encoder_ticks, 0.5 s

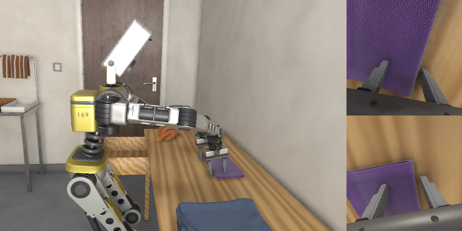R joints 88 9 -115 62 -88 60 -37, 560 -52 794, 17 1 -99, -99 -4 -17, 59. L joints 51 18 -50 72 40 -92 -52, 556 139 789, 17 1 -98, -98 -3 -17, 59. Torso joints 377. Base. Camera 167 -1209 1363, 13 96 -24, 99 -12 5
3048,2149,737,2758,1050,2735,1632,59,2633,2250,1484,2866,2507,1007,1458,59,377,0,0,2048

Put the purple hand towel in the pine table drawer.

3048,2148,737,2757,1050,2735,1632,45,2631,2249,1482,2864,2505,1012,1458,43,377,0,0,2048
